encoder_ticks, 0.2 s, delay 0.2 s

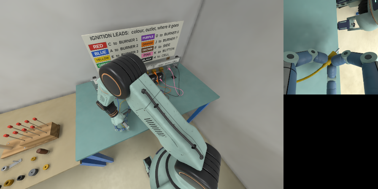R joints -31 43 104 -2 60 -116, 294 195 868, -46 -26 -85, -80 53 26, 9, tips 0 -15 132, 8 5 129, -10 8 131. Torso joints 301. Base. Camera 40 181 1547, 57 -24 -78, -38 -92 0
1691,2538,3232,2021,2726,725,9,0,-15,132,8,5,129,-10,8,131,301,0,0,2048

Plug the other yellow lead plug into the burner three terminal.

1751,2505,3274,2047,2700,743,0,0,-10,129,9,5,129,-7,0,127,301,0,0,2048
